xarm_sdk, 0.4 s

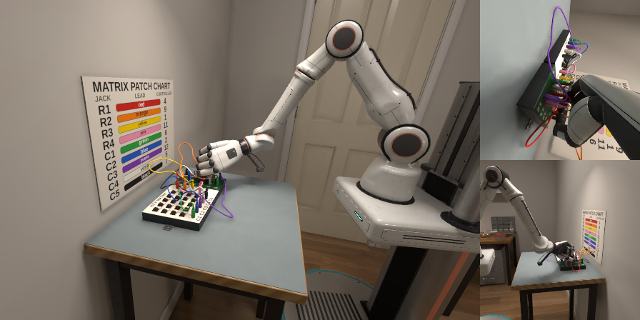R 720 -122 59, 81 -30 -50, 37 93 4, 0, tips 22 54 155, 26 77 158, 9 64 89, -14 61 79, -31 60 72. Base. Camera 557 677 413, 0 -94 -34, -100 -3 9
arm.set_servo_cartesian([720.0, -122.5, 58.5, 175.8, 59.8, 154.7])
arm.set_gripper_position(0)
arm.move_thumb(22.3, 53.9, 155.4)
arm.move_index(26.4, 76.8, 158.3)
arm.move_middle(9.4, 64.0, 88.5)
arm.move_ring(-14.2, 61.2, 78.7)
arm.move_little(-31.3, 59.8, 71.8)
base.move(0.0, 0.0, 0.0)

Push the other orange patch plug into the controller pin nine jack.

arm.set_servo_cartesian([717.8, -122.1, 53.3, 175.9, 59.5, 154.8])
arm.move_thumb(27.6, 79.8, 140.1)
arm.move_index(31.3, 51.2, 140.8)
arm.move_middle(9.4, 64.0, 88.6)
arm.move_ring(-14.3, 61.3, 78.3)
arm.move_little(-30.6, 59.8, 72.2)
base.move(0.0, 0.1, 0.0)
